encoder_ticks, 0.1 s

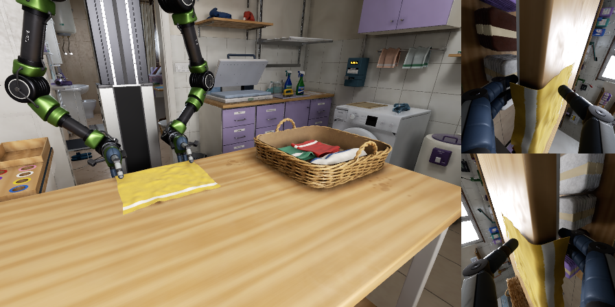R joints -63 -29 80 -115 -74 -44, 349 -131 867, 85 3 -53, -53 0 -85, 64, tips 0 -41 146, 12 40 147, -12 40 147. L joints -64 -29 80 -114 -74 -45, 349 125 867, 85 -4 -53, 53 0 85, 64, tips 0 41 146, 12 -40 147, -12 -40 147. Torso joints 773. Base. Camera 1187 -195 1263, -79 49 -36, 53 85 0
1326,1717,2959,743,1202,1543,64,0,-41,146,12,40,147,-12,40,147,1316,1721,2961,751,1201,1535,64,0,41,146,12,-40,147,-12,-40,147,773,0,0,2048

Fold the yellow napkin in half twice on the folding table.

1322,1707,2980,749,1204,1531,48,0,-34,146,12,33,147,-12,33,147,1308,1711,2982,760,1200,1522,48,0,34,146,12,-33,147,-12,-33,147,773,0,0,2048
